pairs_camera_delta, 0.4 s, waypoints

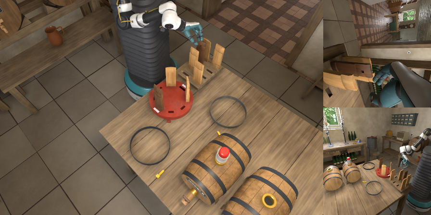R 202 -370 1265, 58 71 40, 57 -71 43, 26, tips 15 26 124, 24 67 125, 6 67 126, -10 40 66, -22 39 59. Base. Camera 1909, -5 -52 -85

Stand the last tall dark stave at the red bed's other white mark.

position x=+26 y=-32 z=+30 rotation rx=-0.1 ry=+9.0 rz=+8.4 grip=+1 thumb thumb_x=+0 thumb_y=+0 thumb_z=+0 index index_x=+0 index_y=+1 index_z=+0 middle middle_x=+0 middle_y=+0 middle_z=+0 ring ring_x=+0 ring_y=+0 ring_z=+0 little little_x=+0 little_y=+0 little_z=+0 | base forward=+0 left=+0 turn_left=+0.0
